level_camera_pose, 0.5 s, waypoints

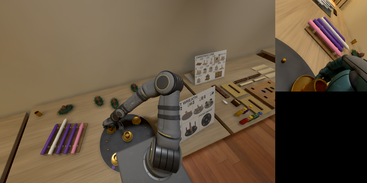R -189 704 302, 0 100 -1, -100 0 -3, 27, tips 11 19 105, 18 58 105, 3 58 105. Base. Head -22 48. Camera 766, 0 74 67, 100 0 0
R453676325500600499400500497027t500500500i500500500m500500500 B500500500 E500500

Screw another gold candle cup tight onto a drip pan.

R453676326500600500414500449038t502494500i500505500m500505500
